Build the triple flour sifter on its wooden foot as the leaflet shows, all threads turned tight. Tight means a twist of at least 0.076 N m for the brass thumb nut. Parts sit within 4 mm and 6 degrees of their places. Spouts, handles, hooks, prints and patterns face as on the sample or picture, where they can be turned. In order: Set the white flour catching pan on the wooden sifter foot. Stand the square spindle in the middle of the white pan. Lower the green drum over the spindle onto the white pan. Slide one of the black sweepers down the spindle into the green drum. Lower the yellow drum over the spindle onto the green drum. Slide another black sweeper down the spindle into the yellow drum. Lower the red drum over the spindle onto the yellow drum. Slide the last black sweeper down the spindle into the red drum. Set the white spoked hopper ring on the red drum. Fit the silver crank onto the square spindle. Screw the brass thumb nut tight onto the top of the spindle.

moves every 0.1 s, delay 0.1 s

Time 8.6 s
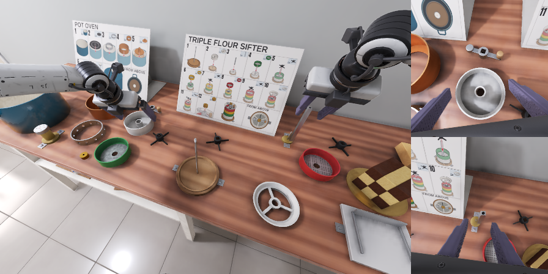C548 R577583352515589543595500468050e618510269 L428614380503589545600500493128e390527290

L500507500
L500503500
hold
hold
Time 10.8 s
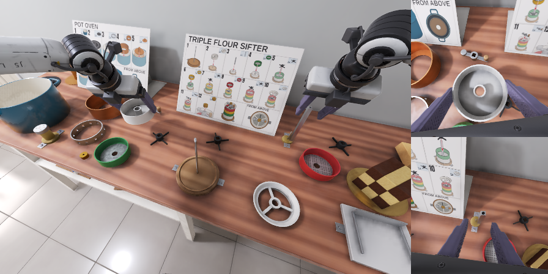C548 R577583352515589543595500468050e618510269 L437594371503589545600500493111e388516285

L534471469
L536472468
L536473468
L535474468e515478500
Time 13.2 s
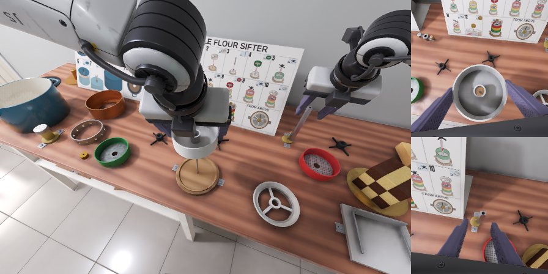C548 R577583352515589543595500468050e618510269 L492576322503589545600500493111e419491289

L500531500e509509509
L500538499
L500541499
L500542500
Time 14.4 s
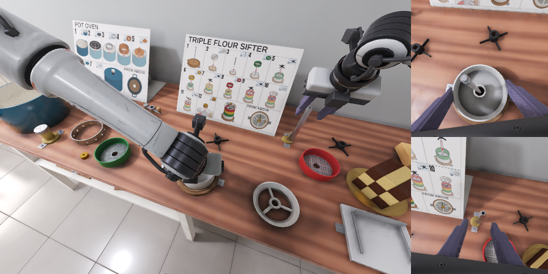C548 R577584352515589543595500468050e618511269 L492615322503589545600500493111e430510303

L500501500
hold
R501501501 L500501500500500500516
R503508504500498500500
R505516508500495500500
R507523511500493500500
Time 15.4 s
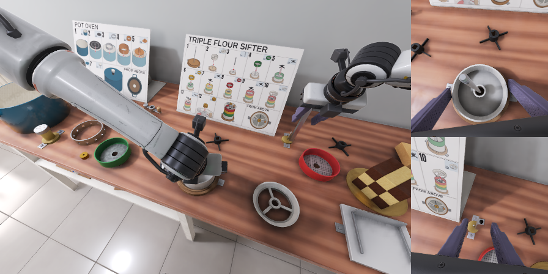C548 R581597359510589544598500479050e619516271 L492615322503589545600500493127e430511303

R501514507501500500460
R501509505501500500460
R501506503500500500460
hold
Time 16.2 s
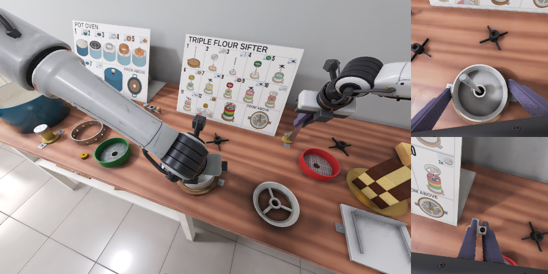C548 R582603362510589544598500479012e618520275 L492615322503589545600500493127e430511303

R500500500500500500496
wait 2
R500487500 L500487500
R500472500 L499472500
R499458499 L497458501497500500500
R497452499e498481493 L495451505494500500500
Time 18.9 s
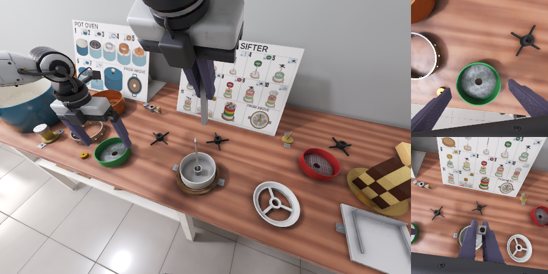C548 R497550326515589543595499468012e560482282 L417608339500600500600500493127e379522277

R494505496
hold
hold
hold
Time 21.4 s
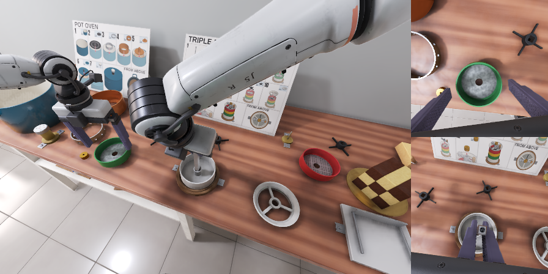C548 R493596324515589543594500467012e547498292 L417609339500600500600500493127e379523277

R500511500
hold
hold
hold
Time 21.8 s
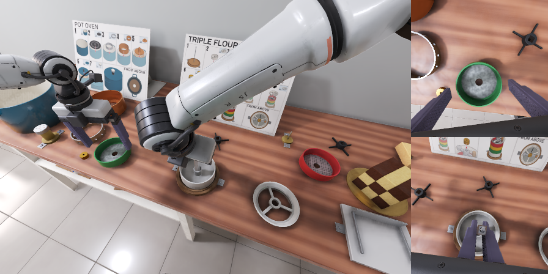C548 R493601324515589543594500467012e546500294 L417609339500600500600500493127e379523277

hold
R500500500500500500530 L499507501
L499514501
L499518500
L499517501
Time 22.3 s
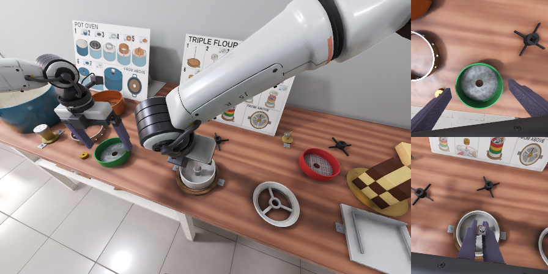C548 R493601324515589543594500467012e546500294 L416612340500600500600500493127e379524278

L500512500
L500507500
L500504500
hold
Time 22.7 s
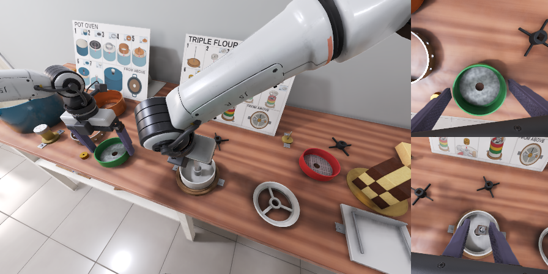C548 R493601324515589543594500467042e546500294 L416618340500600500600500493127e379526279

hold
L501499500500500500479
hold
L500500500
hold
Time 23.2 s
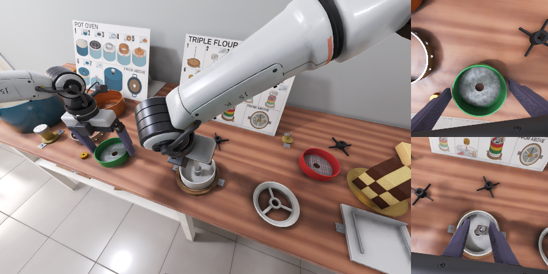C548 R493601324515589543594500467042e546500294 L416618340500600500600500493127e379526279

hold
hold
hold
hold
R498488495
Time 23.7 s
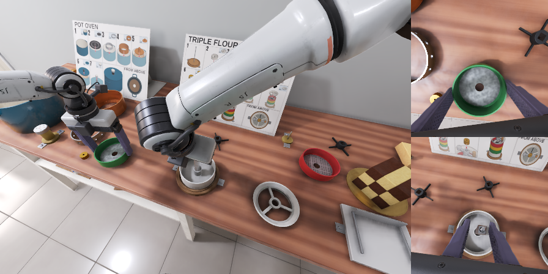C548 R493601324515589543594500467042e546500294 L416618340500600500600500493111e379526279

R496475488499501500500
R495465482498507501500
R494461479496514502500
R494459478494517502500
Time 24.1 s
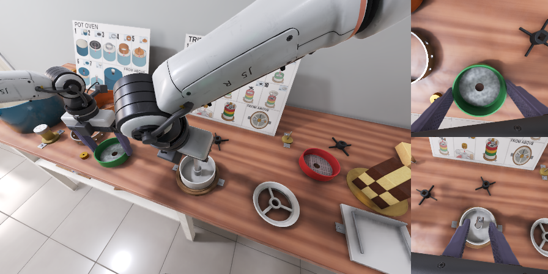C548 R491589318517590540592501460042e547496291 L416618340500600500600500493111e379526279

R495459478494518503490 L501498500
R497458478495518503500e501483487 L502487499
R500458479495518503500e504482486 L505473499
R507459481495517504500 L515463496
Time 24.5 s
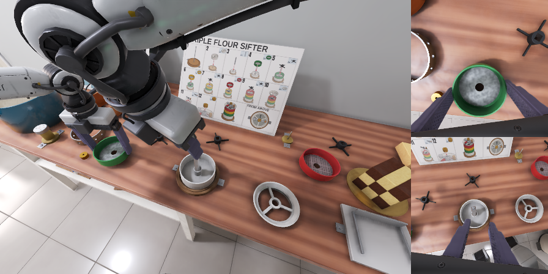C548 R489569307522594525576500435032e548487285 L417612340500600500600500493111e379524278

R515462485496517504500 L527459493
R526470491496517504500 L536459491
R535478497496517504500 L540462490e514479508
R541489503496517505500 L543466489e517479510
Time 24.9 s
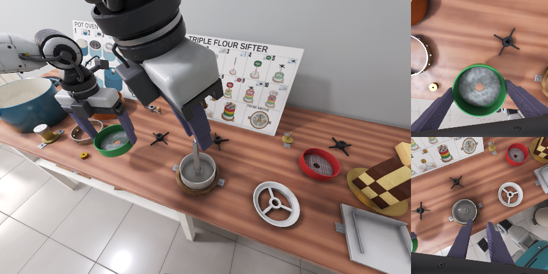C548 R498556303521597515559500419032e556483282 L429597337500600501600500493111e381519279

R544498508497518505500 L544467489e519480511
R544505512497518505500 L544469488e521480511
R543509513498518505500 L544469488e524480511
R542512514498518505500 L544469488e526481511
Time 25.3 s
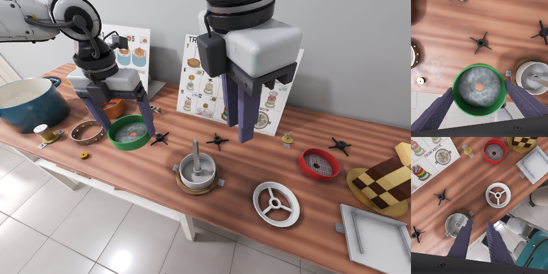C548 R516556307515599506536500407032e575484281 L448583332499600500600501493111e389510284

R542512515498518505500 L545469489e528481510
R541512515499518506500 L545470489e531480509
R541512515500517506500 L546471488
R541512516500517505500 L548474487
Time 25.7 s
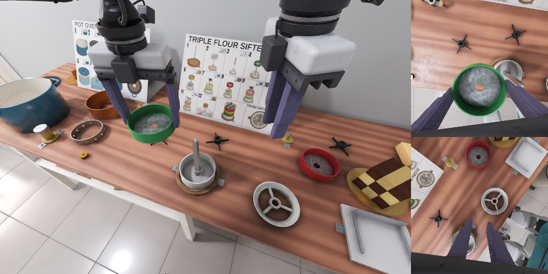C548 R534561313507600500509500400032e594490278 L468569327499600500600501493111e402501288

R540512516500517505500e532515485 L548479487
R535511514501516505500e526512485 L543490489
R529508511501513504500 L536502491
R521506509501509503500 L523512494
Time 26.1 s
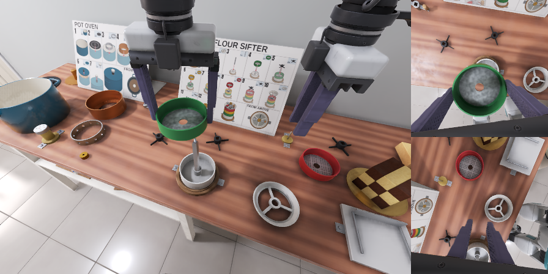C548 R550566320499600500484499401032e607497272 L487563322499600500600501493111e417495292

R515505507501506502500 L510515498
R508502503 L502511499
R503500501500501499500
hold
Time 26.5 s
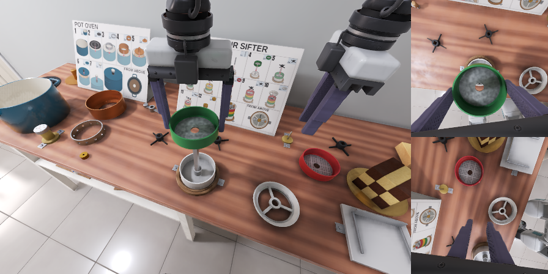C548 R556568322496600501477500403032e613500269 L492568321500600500600500493111e422496294

R500500500
L500501501
L500507500e500500500
L500514500e500501501
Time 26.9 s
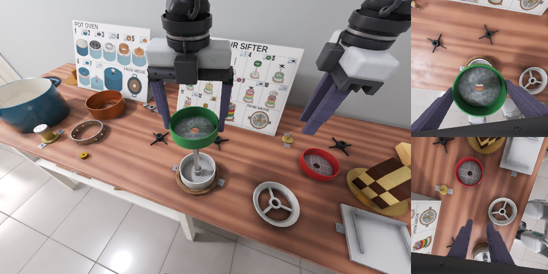C548 R556568322497600501477500403032e612500269 L492568321500600500600500493111e422496294

L500518500
L500520500
L500522499
L500525500
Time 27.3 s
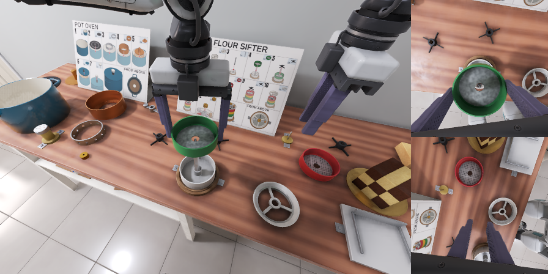C548 R556568322497600501477500403032e612500269 L492576321500600500600500493111e422498295

L500533500
L500540500
L500543500e504515508
L500542500
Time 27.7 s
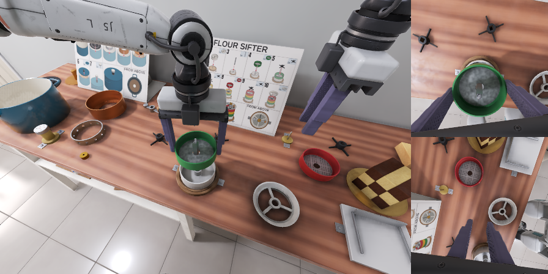C548 R556568322497600501477500403032e612500269 L492592321500600500600500493111e422504299

L500535500
L500526500
L500518500
L500511500
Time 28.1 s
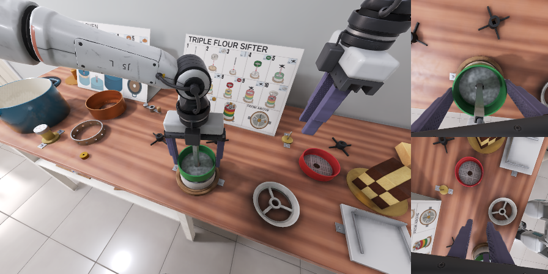C548 R556568322497600501477500403032e612500269 L492605321500600500600500493111e424511302

L500505500
hold
hold
L500500500501500500517
hold
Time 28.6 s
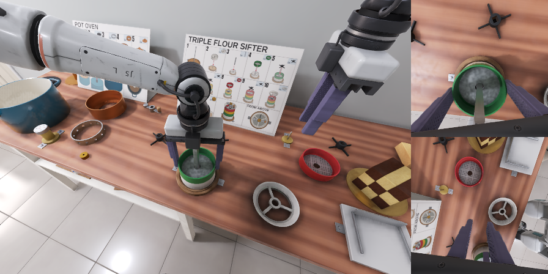C548 R556568322497600501477500403032e612500269 L492608321500600500600500493111e424512302

hold
hold
R501501501500501501500 L500498500
R509503505501504502500 L500486500
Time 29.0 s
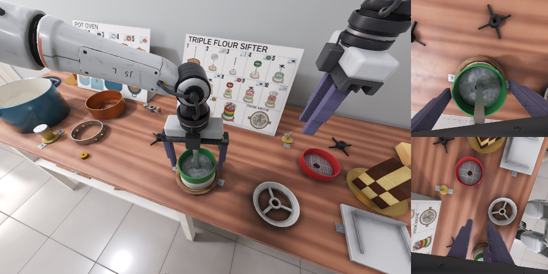C548 R556568322497600501477500403032e612500269 L492608321500600501600500493128e424512302

R519506511501509503500 L499474503
R528508517501513504500 L496468512500501500500
R535510522502515505500 L492469523499502500500
R538512525503517505500 L487480537499502500500e496498498
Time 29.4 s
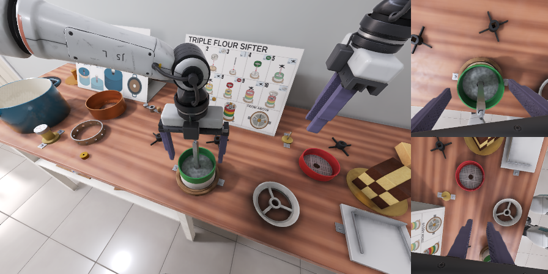C548 R563570327493600502465500406032e616504267 L491598323500600501600500493128e422508301

R539512525503517505500e511512491 L482493547500502500460
R539512525503517504500e509510492 L475501549500503500460
R539511524504517504500e509511493 L469505545500503500460
R539511524504518504500e508512494 L462506539501502500500
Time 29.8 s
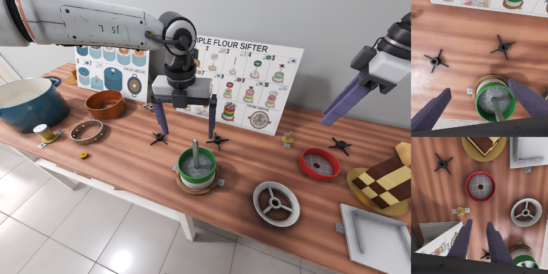C548 R580575338486599509443499418032e622509264 L483593341500600500599500489128e421510301

R540512523505518504500e507511495 L457506533501502501460
R541512522505517503500e507512495 L453509526501503501464
R541511520505516503500e508517495 L454515521501503500500
R536510516505515503500 L463527515500502500500
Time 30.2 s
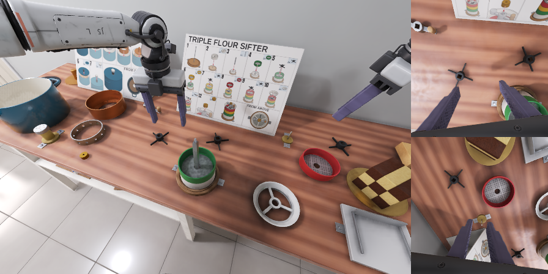C548 R598580348484597519423500436032e625515261 L465596355500600500599500485088e415516301

R531508512504513502500 L475535510500502500500
R523506509503509501500 L487531505
R517504506502506500500 L495521502501501501500
R509502503501504500500 L499510500
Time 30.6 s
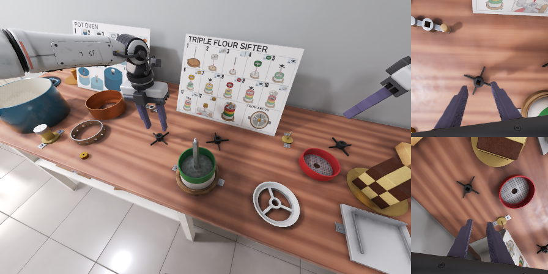C548 R612584354484595528412499452032e627520260 L453610360501600500598499482052e410524301

L501503500500500500500
hold
hold
L500507500
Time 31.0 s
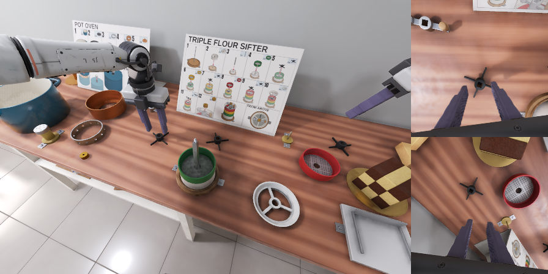C548 R613584354485595529411500455032e627520260 L453611360500600500598500482052e410525301

L500515500
L500519500
L500517500
L500513500
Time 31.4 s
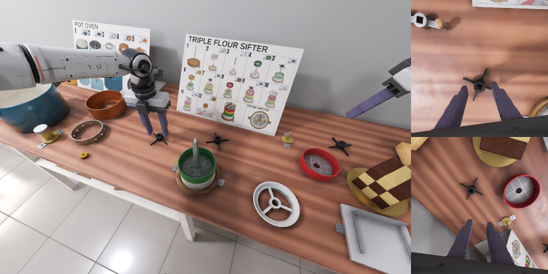C548 R613584354485595529411500455032e627520260 L453617360500600500598500482052e410527302

L500508500
hold
L500501500
L500500500500500500470
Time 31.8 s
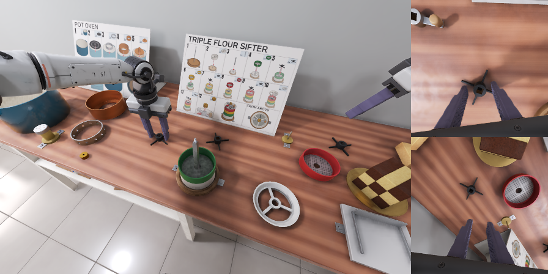C548 R613584354485595529411500455032e627520260 L453620360500600500598500482052e411529302

hold
L500500500
hold
hold
hold
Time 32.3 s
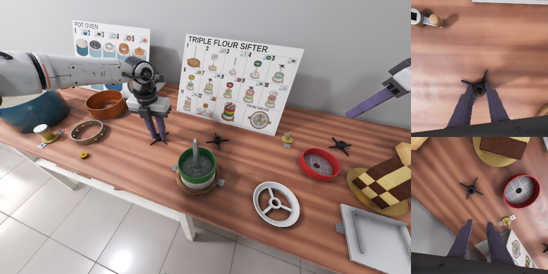C548 R613584354485595529411500455032e627520260 L453621360500600500598500482027e411529302

L500500500500500500495
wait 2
R511501503502503500500 L501488499
R523502507503508501500 L502473498500498500500
R536504509504512502500 L506460494500496500500e497476495
R544505511505515502500 L511454489500494500500e498472494
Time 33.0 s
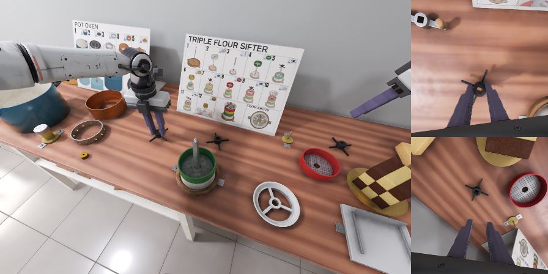C548 R620585356486594532408500462032e628521259 L453613359500600500599500484027e410527302

R548505511505516501500 L517453483500493500500e499472493
R548505509505516501500 L521455479499493500500e501475493
R549505508506516501500 L523458476499493500500e503475493
R550505506506517500500 L525460474499493500500e505476493
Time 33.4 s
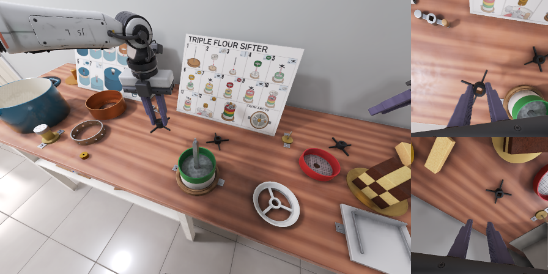C548 R640587361493591542401499484032e628524260 L461593352500600501600500494027e409515298

R550505504506517499500 L527463471499493500500e507477493
R550505502506516499500 L528465470499493500500e509477493
R550505497506516499500 L529466470499493500500
R549504493506516498500 L530468470499493500500
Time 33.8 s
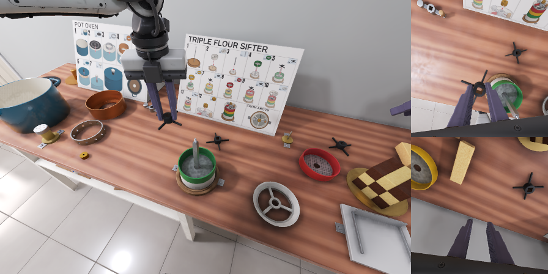C548 R662590362504587550400499509032e628527260 L473577340500600500600500505027e412504295

R549505489506517498500 L532471468500494499500
R548508486506517498500 L532476467500494499500
R546514485506516498500 L528489471499494500500
R541521487505516497500 L523502477499495500500e515491498
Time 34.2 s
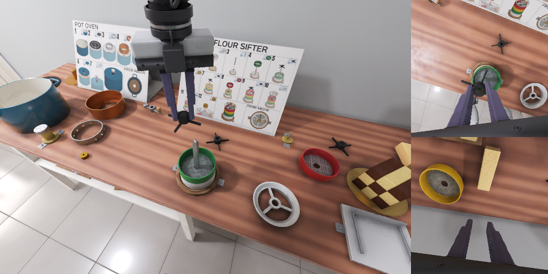C548 R683593357519582554406500533032e630530258 L486565326500600501599500514027e418496293

R532527490504515497500 L514512486500496499500
R522529493504513497500 L506515494
R512525496503510498500 L501510499499499500500
R505518499502507499500
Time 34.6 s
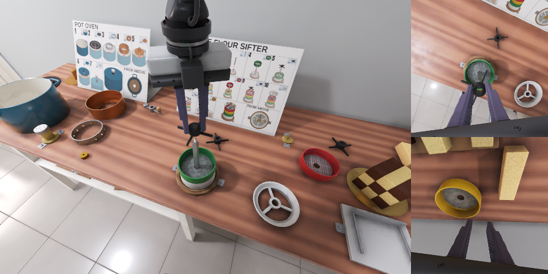C548 R696604353533577554415500552032e630535257 L492570321500600500598500519027e422494293

R501509500
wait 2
L500500500
L500501500
L500507500
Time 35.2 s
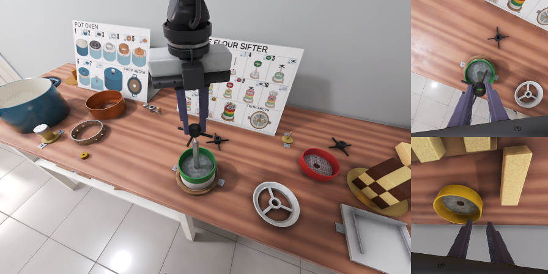C548 R696607353536577554417500556032e630536258 L492570321500600500598500520027e422494293

L500513500501500500500
L500517500
L500519500
L500521500
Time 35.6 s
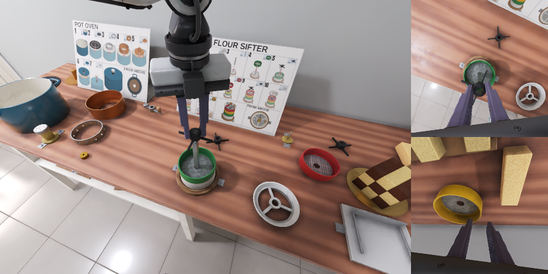C548 R696607353536577554417500556032e630536258 L492575321500600501598500519027e422496294

L500524500
L500531500e502510506
L500537500e503512507
L500540500e504515509
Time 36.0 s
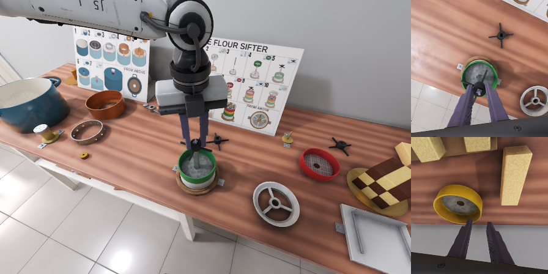C548 R696607353536577554417500556032e630536258 L492586321500600501598500520027e423500297

L500539500e504516509
L500532500e504514507
L500524500e503510505
L500516500
